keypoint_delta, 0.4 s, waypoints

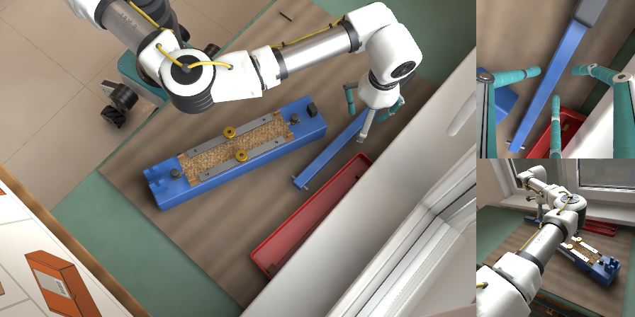R 242 1094 507, 0 100 0, 66 1 -75, 57, tips 0 -35 199, 31 17 199, -30 17 200. Base. Camera 1136, -4 93 36, 100 5 0

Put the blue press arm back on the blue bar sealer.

R500509500503501496498501503t500502500i498499500m502498500 B500500500
